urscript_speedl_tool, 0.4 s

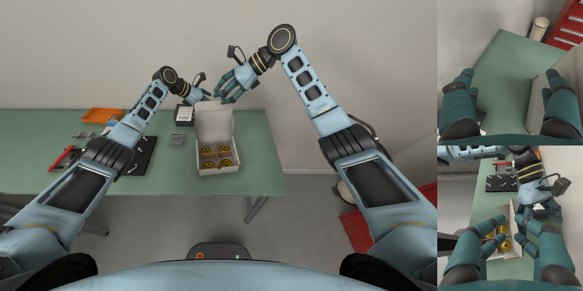R 7 291 446, -72 70 2, 3 0 100, 13, tips 18 -15 131, 19 15 131, -19 15 131, -19 -15 131. L -31 402 540, 68 68 27, 39 -2 -92, 112, tips 19 66 131, 19 -66 131, -19 -66 131, -19 66 131. Base. Head 0 52. Camera 1433, 0 79 61, 100 0 0

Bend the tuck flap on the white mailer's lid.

speedl(in_tool([0.026, 0.035, 0.068, 0.31, 0.00, -0.21]), a=5) # right
rq_move(248) # right
set_thumb([0.000, 0.001, 0.000]) # right
set_index([0.000, 0.002, 0.002]) # right
set_middle([0.000, 0.002, 0.002]) # right
set_ring([0.000, 0.001, 0.002]) # right
speedl(in_tool([0.000, 0.000, 0.000, 0.00, 0.00, 0.00]), a=5) # left
rq_move(0) # left
set_thumb([0.000, 0.000, 0.000]) # left
set_index([0.000, 0.000, 0.000]) # left
set_middle([0.000, 0.000, 0.000]) # left
set_ring([0.000, 0.000, 0.000]) # left
set_base([0.000, 0.000, 0.000])
set_head([0.00, 0.00])
